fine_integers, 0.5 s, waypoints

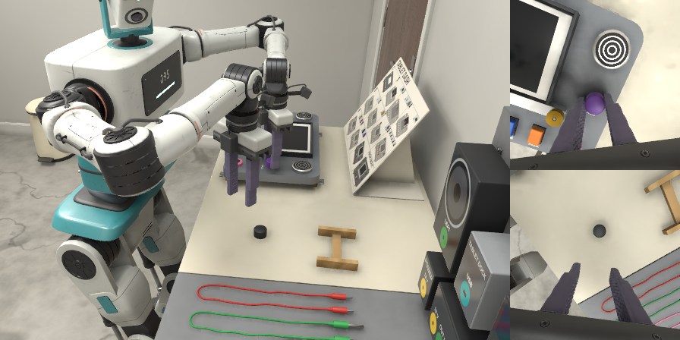R 378 -139 146, 0 0 -100, 86 -52 0, 48. L 381 144 73, 0 0 -100, 63 -78 0, 30. Base. Camera 615 -945 720, -21 83 -52, 96 26 2
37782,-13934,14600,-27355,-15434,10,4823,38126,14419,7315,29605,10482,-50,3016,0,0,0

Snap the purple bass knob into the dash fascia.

37751,-13968,14639,-27352,-15432,11,4823,38105,14423,6444,29590,10477,-20,0,0,3,3
